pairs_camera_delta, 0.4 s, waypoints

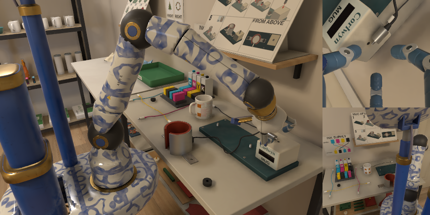R 355 73 767, 51 42 75, 48 -86 16, 45, tips 0 -31 146, 26 15 147, -26 15 146. Base. Camera 561, -6 -90 -43

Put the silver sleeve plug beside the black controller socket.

position x=-40 y=-5 z=+11 rotation rx=-6.1 ry=-3.1 rz=-0.6 grip=+54 thumb thumb_x=+0 thumb_y=-29 thumb_z=+0 index index_x=+26 index_y=+15 index_z=+0 middle middle_x=-26 middle_y=+15 middle_z=+0 | base forward=+0 left=+0 turn_left=+0.0
